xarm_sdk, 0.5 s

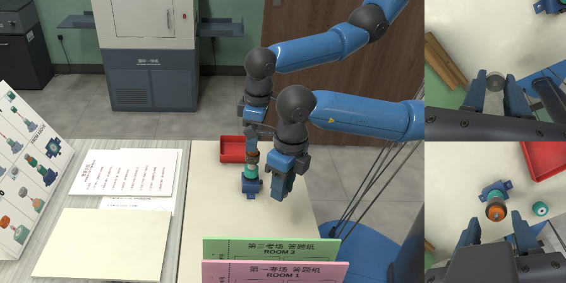R 467 155 171, 0 0 -100, 0 -100 0, 50. L 366 321 173, 0 0 -100, -38 -92 0, 29. Base. Camera 343 928 746, 24 -77 -60, -95 -30 0
right.set_servo_cartesian([466.9, 154.7, 171.1, 179.9, 0.1, 0.0])
right.set_gripper_position(450)
left.set_servo_cartesian([366.4, 320.6, 173.0, -180.0, 0.0, -22.5])
left.set_gripper_position(261)
base.move(0.0, 0.0, 0.0)

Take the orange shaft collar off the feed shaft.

right.set_servo_cartesian([466.7, 152.6, 156.7, 180.0, 0.0, 0.0])
left.set_servo_cartesian([366.7, 320.7, 172.4, -180.0, -0.1, -22.6])
left.set_gripper_position(0)
base.move(0.0, 0.1, 0.0)
